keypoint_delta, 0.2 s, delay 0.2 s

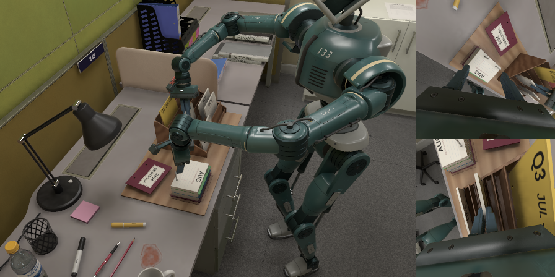R -107 891 1149, 7 93 -36, -94 18 29, 5. L -118 818 804, -16 94 30, -22 -33 92, 70. Base. Camera 1047, -1 67 74, 100 2 0

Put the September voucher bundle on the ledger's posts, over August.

R529446478469507510478500508 L500500500 B500500500
